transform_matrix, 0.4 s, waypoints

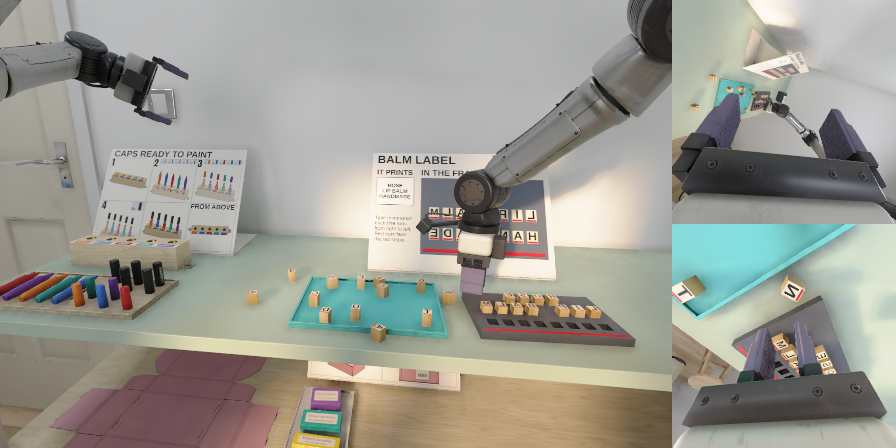R 256 -313 859, 0 0 -100, 100 -4 0, 26. L 224 327 1194, 62 -66 -42, 27 -32 91, 94. Base. Camera -434 -331 1151, 89 38 -27, 39 -92 0
right matrix: 0.045 0.999 0.002 0.256 0.999 -0.045 -0.002 -0.313 -0.002 0.002 -1.000 0.859; gripper: 0.026
left matrix: 0.737 0.270 0.619 0.224 0.675 -0.325 -0.662 0.327 0.022 0.906 -0.422 1.194; gripper: 0.094
base: 0.000 0.000 0.000

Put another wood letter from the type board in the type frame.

right matrix: 0.590 0.808 0.001 0.278 0.808 -0.590 -0.001 -0.271 0.000 0.002 -1.000 0.852
